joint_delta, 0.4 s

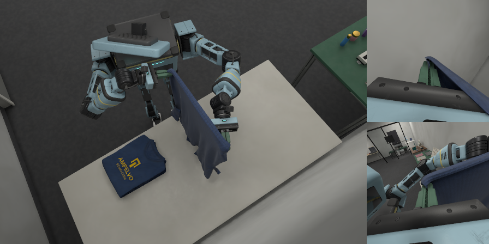R joints 119 19 -48 99 113 -60 -1, 366 80 627, -5 95 -31, 100 5 -1, 3. L joints 129 33 -86 67 -137 31 54, 770 218 627, 98 -20 4, -20 -98 2, 3. Torso joints 464. Base. Camera 997 30 1623, -36 5 -93, 26 96 -5

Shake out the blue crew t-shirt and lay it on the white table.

R474459451530446544517497 L470578500572504503545497 B500500500
